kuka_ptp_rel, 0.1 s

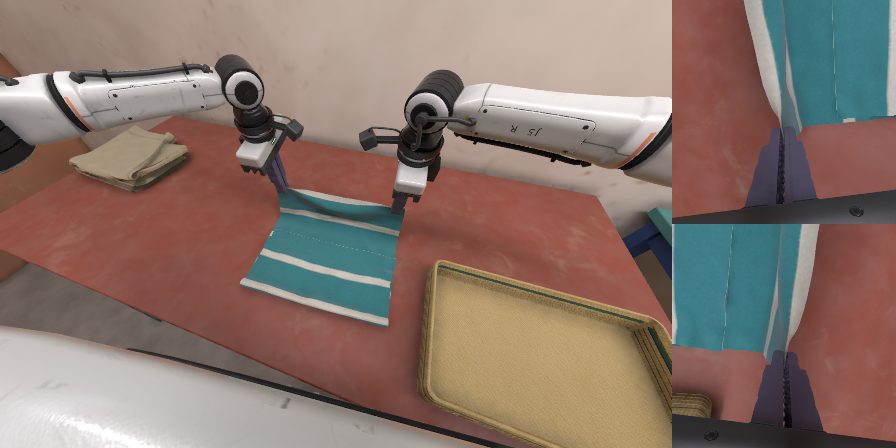R joints 97 17 -97 85 -94 82 -18, 536 -48 907, 20 -1 -98, 98 -6 20, 3. L joints 98 46 -98 92 88 -79 -47, 551 244 906, 19 -1 -98, -98 6 -19, 3. Torso joints 323. Base. Head 12 50. Camera 145 16 1288, 63 13 -77, 21 -98 0

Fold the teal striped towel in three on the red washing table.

R: PTP_REL {A1 0.05, A2 -0.11, A3 0.03, A4 0.07, A5 0.03, A6 0.09, A7 0.16}
R: GRIP(5.6)
L: PTP_REL {A1 -0.06, A2 0.26, A3 0.10, A4 0.26, A5 0.03, A6 0.13, A7 0.04}
L: GRIP(5.0)
